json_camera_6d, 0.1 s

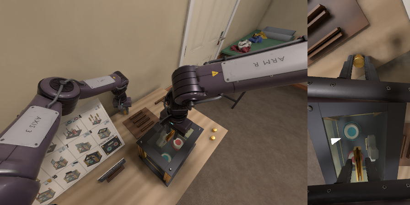R 78 133 488, 0 70 72, -74 -48 47, 28. L -198 66 797, 0 70 72, -100 5 -5, 23. Base. Head 3 46. Camera 640, 0 -70 -72
{"right": {"position": [0.078, 0.133, 0.488], "rotation": [-0.675, 0.528, -0.515, -0.738, -0.484, 0.470], "gripper": 0.028}, "left": {"position": [-0.198, 0.066, 0.797], "rotation": [0.072, 0.715, -0.695, -0.997, 0.054, -0.048], "gripper": 0.023}, "base": [0.000, 0.000, 0.000], "head": [0.051, 0.797]}

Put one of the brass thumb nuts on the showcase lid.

{"right": {"position": [0.078, 0.129, 0.484], "rotation": [-0.674, 0.529, -0.515, -0.738, -0.484, 0.470], "gripper": 0.028}, "left": {"position": [-0.198, 0.064, 0.791], "rotation": [0.072, 0.716, -0.695, -0.997, 0.054, -0.049], "gripper": 0.014}, "base": [0.000, 0.000, 0.000], "head": [0.054, 0.797]}
